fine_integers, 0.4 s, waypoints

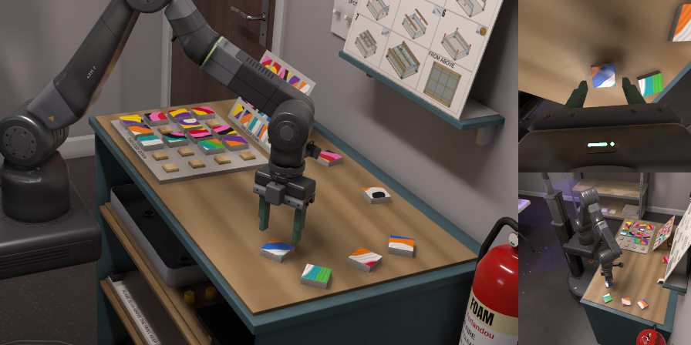R 440 -401 66, 0 0 -100, 50 -86 0, 64. Base. Camera -299 -1622 905, 44 78 -45, 89 -45 7
44048,-40124,6568,-30305,-8175,-25,6399,0,0,0

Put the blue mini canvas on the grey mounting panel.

44044,-39911,3421,-30294,-8203,-22,6399,1,5,1
